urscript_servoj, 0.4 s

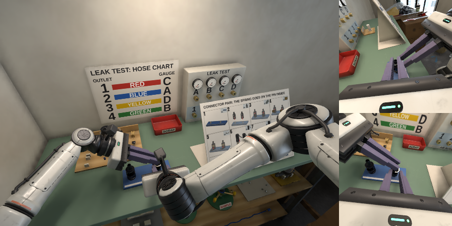R joints 82 24 -115 116 -162 81 -70, 518 -67 68, 78 3 -63, 4 -100 0, 24. L joints 49 11 -42 59 92 -73 -73, 549 -61 83, -6 -86 -51, -100 7 0, 12. Torso joints 391. Base. Camera 156 -20 558, 80 -19 -56, -23 -97 0
servoj([1.4374, 0.4198, -2.0117, 2.0313, -2.8215, 1.4065, -1.2134]) # right
rq_move(206) # right
servoj([0.8609, 0.1929, -0.7254, 1.0290, 1.6097, -1.2720, -1.2780]) # left
rq_move(231) # left
set_torso([0.391])
set_base([0.000, 0.000, 0.0000])

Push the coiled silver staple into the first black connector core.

servoj([1.4371, 0.4188, -2.0111, 2.0363, -2.8215, 1.4126, -1.2118]) # right
rq_move(218) # right
rq_move(238) # left
set_base([0.000, 0.000, 0.0002])
